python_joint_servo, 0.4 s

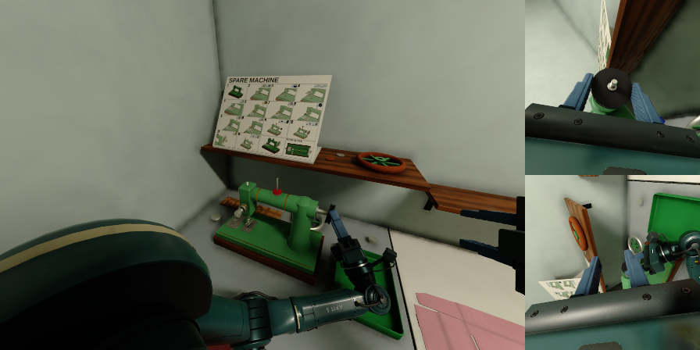R joints 65 29 -45 128 45 -87 -50, 475 -32 1154, 72 48 -50, -41 -29 -86, 37. L joints 28 -1 -39 68 -109 -98 -156, 528 195 1014, 35 74 58, 67 24 -71, 58. Torso joints 402. Base. Head 44 27. Camera 95 64 1359, 64 62 -46, 70 -72 0
right.servo_j([1.140, 0.509, -0.784, 2.232, 0.786, -1.511, -0.865])
right.gripper.move(0.037)
left.servo_j([0.487, -0.013, -0.676, 1.182, -1.907, -1.715, -2.729])
left.gripper.move(0.058)
torso.move(0.402)
base.move(0.000, 0.000, 0.000)
head.move(0.772, 0.480)

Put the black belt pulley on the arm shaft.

right.servo_j([1.143, 0.506, -0.787, 2.233, 0.784, -1.514, -0.863])
left.servo_j([0.471, 0.011, -0.670, 1.216, -1.902, -1.707, -2.734])
left.gripper.move(0.049)
head.move(0.771, 0.480)
